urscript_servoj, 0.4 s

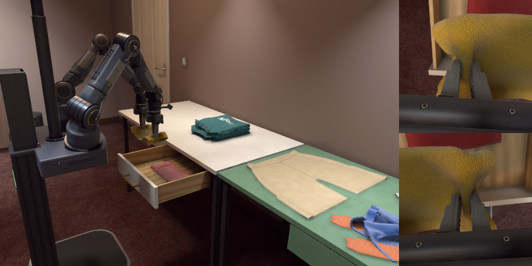R joints -30 47 -15 103 -13 38 30, 443 -71 930, 0 0 -100, -1 -100 0, 13. L joints -5 45 13 105 -43 45 49, 444 96 930, 0 0 -100, 0 -100 0, 13. Torso joints 591. Base. Camera -222 -1480 1491, 53 78 -33, 83 -55 2
servoj([-0.5152, 0.8204, -0.2584, 1.8055, -0.2347, 0.6558, 0.5288]) # right
rq_move(226) # right
servoj([-0.0857, 0.7847, 0.2287, 1.8302, -0.7438, 0.7842, 0.8545]) # left
rq_move(226) # left
set_torso([0.591])
set_base([0.000, 0.000, 0.0000])

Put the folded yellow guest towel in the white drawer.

servoj([-0.5149, 0.8221, -0.2584, 1.8031, -0.2343, 0.6579, 0.5293]) # right
rq_move(240) # right
servoj([-0.0853, 0.7860, 0.2285, 1.8281, -0.7434, 0.7861, 0.8534]) # left
rq_move(240) # left
set_base([-0.037, -0.038, -0.0015])
